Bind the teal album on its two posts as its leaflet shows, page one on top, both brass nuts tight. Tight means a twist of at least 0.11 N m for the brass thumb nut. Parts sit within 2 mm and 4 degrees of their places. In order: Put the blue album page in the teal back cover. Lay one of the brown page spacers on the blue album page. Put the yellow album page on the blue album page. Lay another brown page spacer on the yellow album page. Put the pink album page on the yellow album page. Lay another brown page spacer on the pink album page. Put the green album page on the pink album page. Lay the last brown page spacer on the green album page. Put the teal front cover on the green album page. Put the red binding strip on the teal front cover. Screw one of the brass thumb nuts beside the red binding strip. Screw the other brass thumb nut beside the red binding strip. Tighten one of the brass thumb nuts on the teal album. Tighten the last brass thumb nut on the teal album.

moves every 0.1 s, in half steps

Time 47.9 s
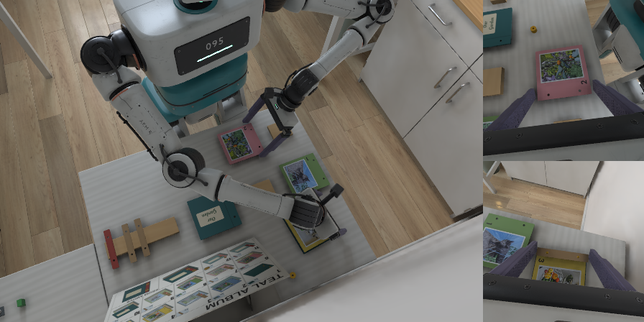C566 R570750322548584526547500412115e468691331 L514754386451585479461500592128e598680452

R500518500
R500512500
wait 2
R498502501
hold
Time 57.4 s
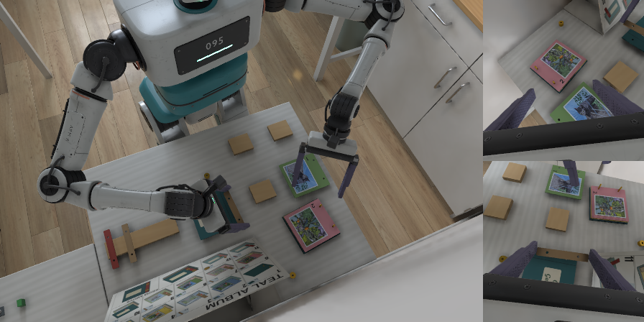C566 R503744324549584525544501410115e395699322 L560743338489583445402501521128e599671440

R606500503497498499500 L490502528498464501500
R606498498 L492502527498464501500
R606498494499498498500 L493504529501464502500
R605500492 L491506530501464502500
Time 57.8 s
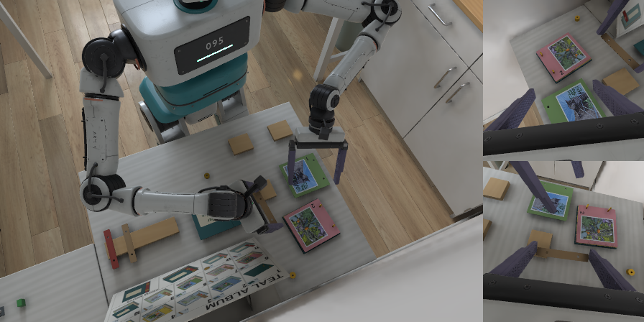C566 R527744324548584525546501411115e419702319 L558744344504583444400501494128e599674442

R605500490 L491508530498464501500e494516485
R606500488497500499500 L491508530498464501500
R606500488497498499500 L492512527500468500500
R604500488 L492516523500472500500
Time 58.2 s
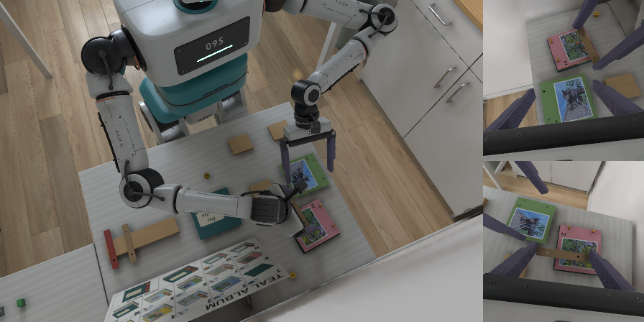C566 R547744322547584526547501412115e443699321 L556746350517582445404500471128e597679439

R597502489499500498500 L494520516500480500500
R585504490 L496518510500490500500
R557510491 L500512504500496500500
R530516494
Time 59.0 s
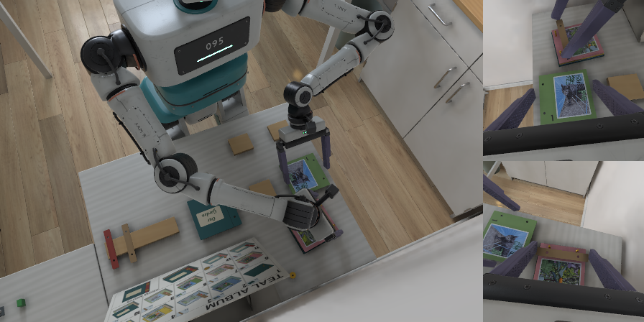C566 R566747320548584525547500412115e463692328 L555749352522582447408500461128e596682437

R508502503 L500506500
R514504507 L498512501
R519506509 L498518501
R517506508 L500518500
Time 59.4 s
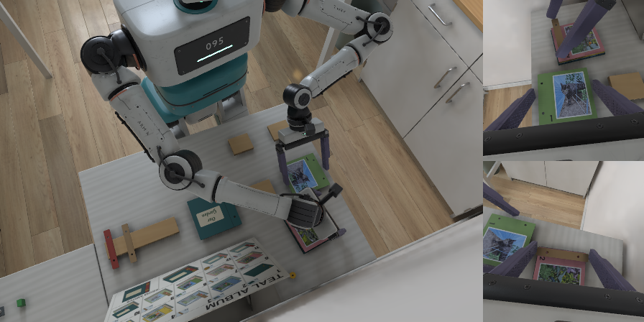C566 R569747321548584526547500412115e466691330 L555751352522582447408500461128e596684437

R510506504 L500516500
R504508500 L500512500
R500510500
R500514500 L500502500
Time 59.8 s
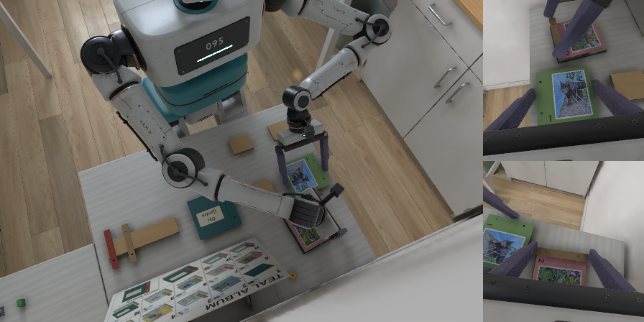C566 R570749322548584526547500412115e468691331 L555754352522582447408500461128e595685437

R500516500
R500516500
R500512500
hold
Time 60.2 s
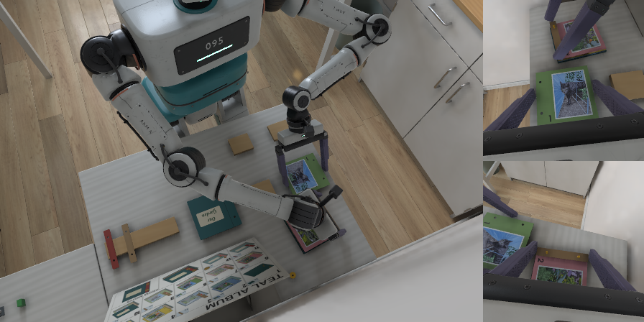C566 R571751322548584526547500412115e468692332 L555754352522582447408500461128e595685437

hold
R499504498
R497502499
L500500500
hold
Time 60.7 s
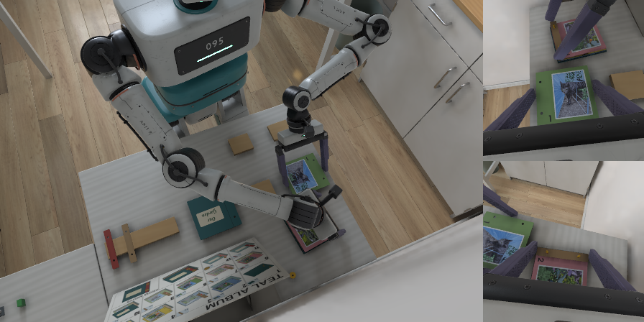C566 R570752322548584526547500412115e468692332 L555754352522582447408500461128e595685437

R500502500
R500504500
R500504500501500502500
hold
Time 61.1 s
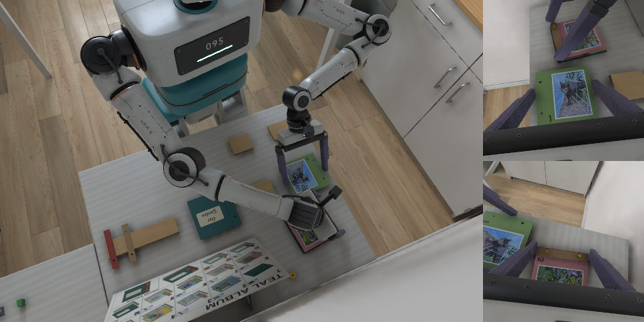C566 R570753322548584526547500412115e468692332 L555754352522582447408500461128e595685437

hold
hold
R500502500
R500504500500500500510
R500504500500500500508
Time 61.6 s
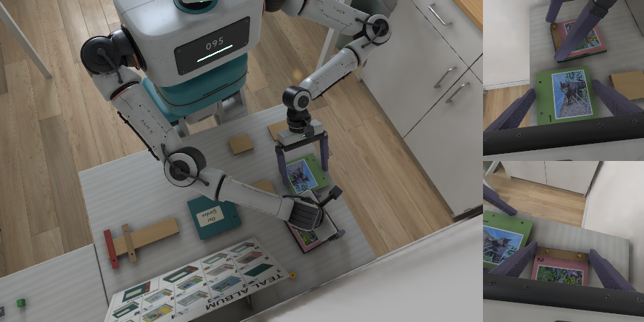C566 R570753322547584526547500412115e469692332 L555754352522582447408500461128e595685437

hold
hold
hold
hold
R500498500
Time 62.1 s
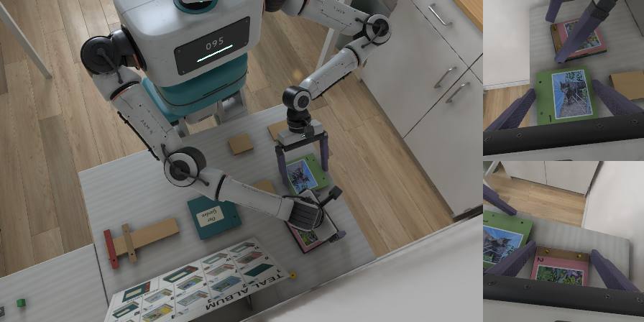C566 R570753322548584526547500412123e469692332 L555754352522582447408500461128e595685437

R500488500
R496474500500500500505 L500500500500500500488
R474458500
R446452501
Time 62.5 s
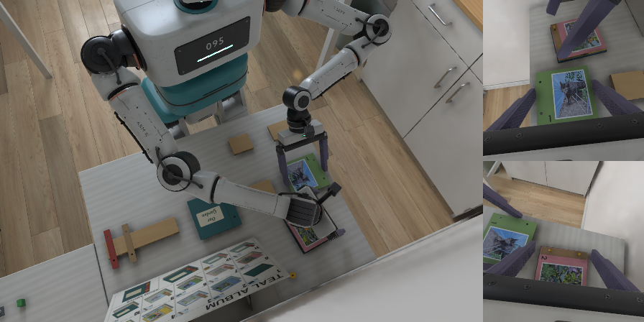C566 R568748322548584526547500412123e465692329 L555754352522582447408500461124e595685437

R416468503500502500500
R398486506e393538463
R390498508
R391500505503502501500 L500500500500500500490
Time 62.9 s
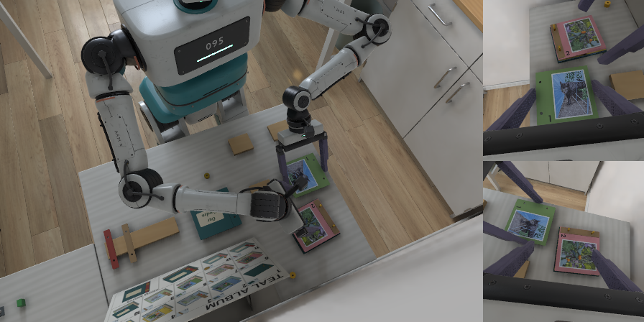C566 R548743323548584524546499411128e442699321 L555754352522582447408500462124e595685437

R391502505
R389502506 L500498500
R389502506503500501500 L500486500
R389502506503502501500 L500472496
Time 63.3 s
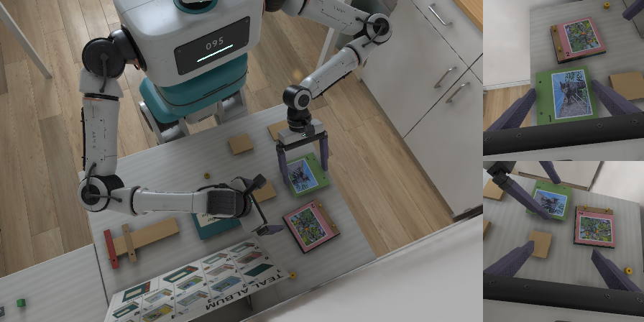C566 R521743324549584523544499410128e418701319 L555752352522582447408500462124e596684437

R390502503 L500458474500498500500e498478470
R391502499503502501500 L497452447500496500500e495474448
R390502492 L496466419500494500500
R391502488500502500500 L494484400500494500500
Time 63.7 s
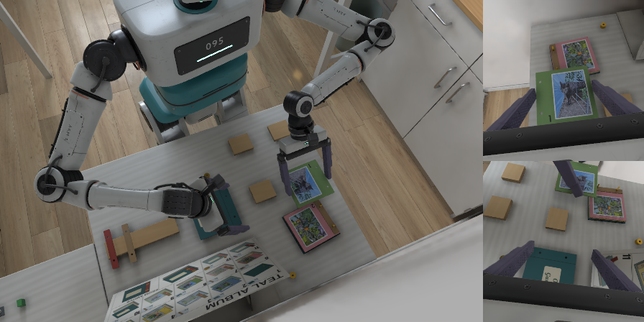C566 R500743323549584523542500409128e394698322 L555745342523582448409500459124e594680427

R393500485 L495494391500494500500
R394500480 L496498393497494499500
R394502476503502501500 L494502400497494499500
R395502473 L495504411497494499500
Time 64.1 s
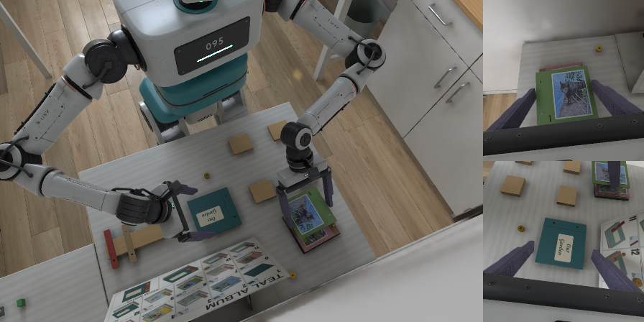C566 R473743318550584522541500409128e372686330 L553744316527582450411500454124e585682409

R397500468501502502500 L497508438e469500459
R397500463 L500514470
R399500463500502500500 L502510488498500501500
R400502460500504500500
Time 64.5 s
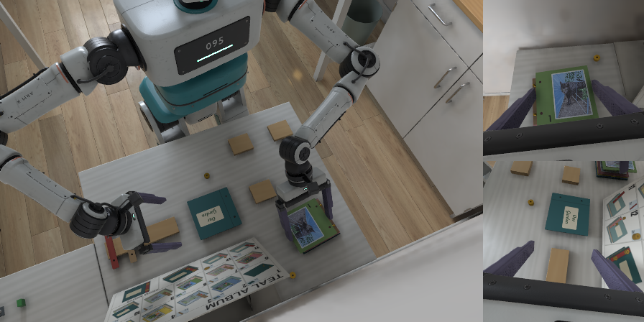C566 R454743311550584521539500408128e360669339 L553746310527582449412500453124e580682403

R398502461
R401504462
R409514465500502500500
R422524470
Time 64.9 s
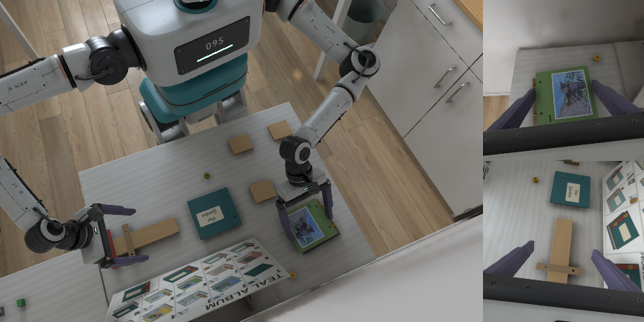C566 R430745302551584520537500407128e356656343 L553746310527582449412500453124e580682403

R448528481
R477526492501500502500
R493516499
hold
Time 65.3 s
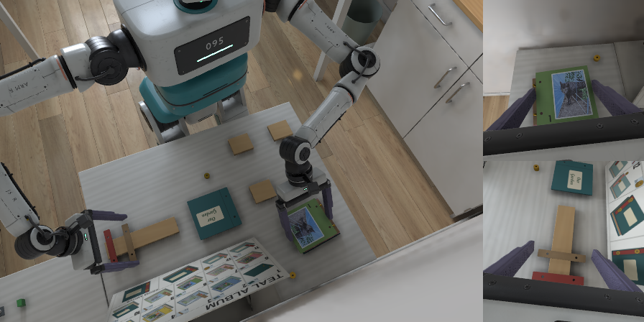C566 R425749300551584520537500407128e356657343 L553746310527582449412500453124e580682403

hold
hold
R500504500 L503502503
R500510500 L509504505
R500514500 L517508508
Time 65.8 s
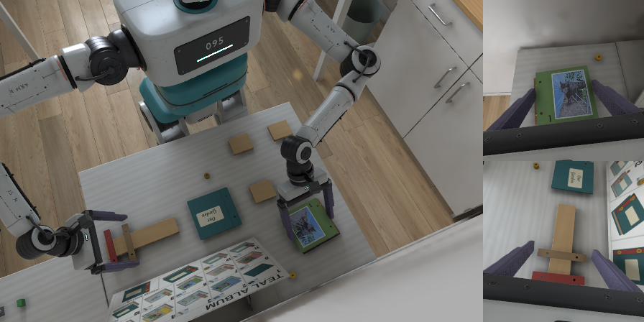C566 R425751300550584520537500407128e356658343 L555747310527582449412500453124e581682404

R500516500 L520508511
R500516500 L517506510
R500512500 L513506505
L505506502
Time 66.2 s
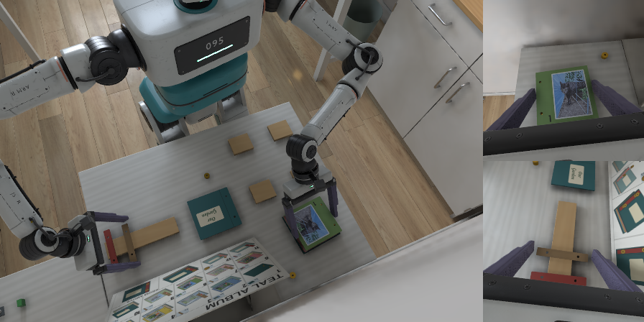C566 R425754300550584520537500407128e357660342 L558748312527582449412500453124e583683407

L503508501
L501510502
L500512500
L500514500
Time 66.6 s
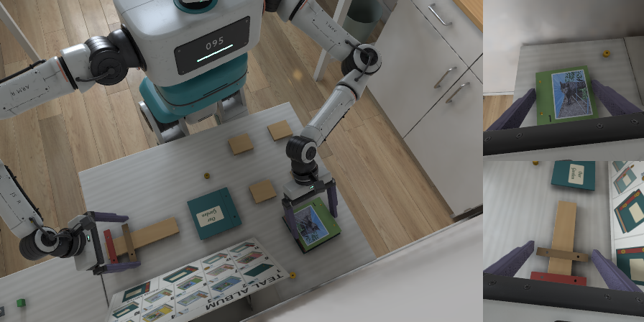C566 R425754300550584520537500407128e357660342 L558751312527582449412500453124e583684407

L500516500
L500512500
hold
L500506500501500502500
hold
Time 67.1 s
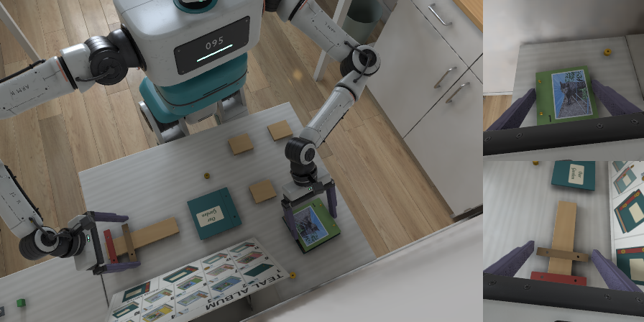C566 R425754300550584520537500407128e357660342 L558752312528582449412500453124e582685407

hold
L500504500
L498502501
hold
L497502499
L497504499
L498506501
L498506501
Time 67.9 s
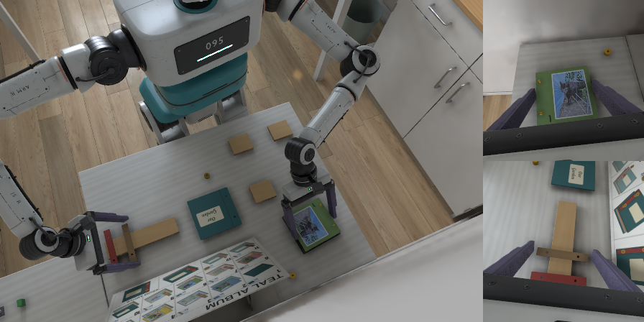C566 R425754300550584520537500407128e357660342 L558753312527582450412500453124e582685407

hold
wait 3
L500500500500500500510
hold
L500500500
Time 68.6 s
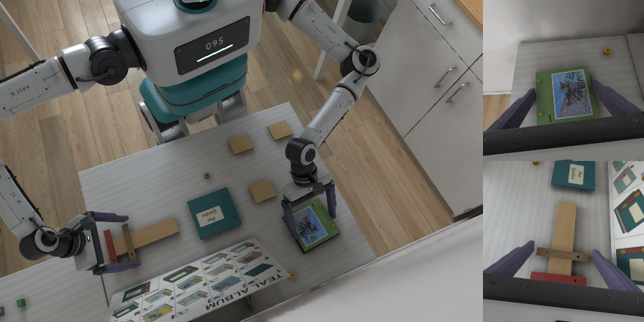C566 R425754300550584520537500407128e357660342 L558753312527582450412500453124e582685407

hold
R500500500500500500478 L500498500
L500486500
L499474503500502500500
